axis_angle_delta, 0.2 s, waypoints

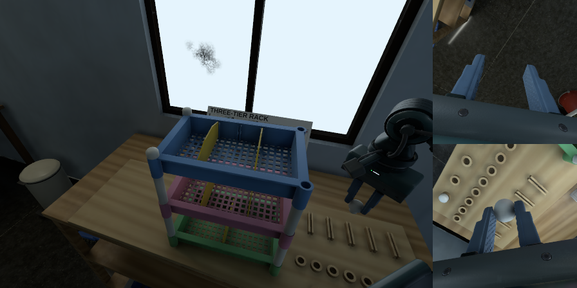R 266 -430 287, 1 0 -100, 98 21 1, 25. L 401 303 392, 1 1 -100, -94 35 -1, 50. Base. Head -22 37. Camera 110 -32 665, 75 -29 -60, -37 -93 0

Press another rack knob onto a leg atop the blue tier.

right position: 6.6 1.2 8.0; rotation: -0.02 0.00 -1.00 0.2; gripper: 0.0
left position: 0.0 0.0 0.0; rotation: -0.94 -0.18 -0.29 0.6; gripper: 4.9
base: 0.0 0.0 0.0
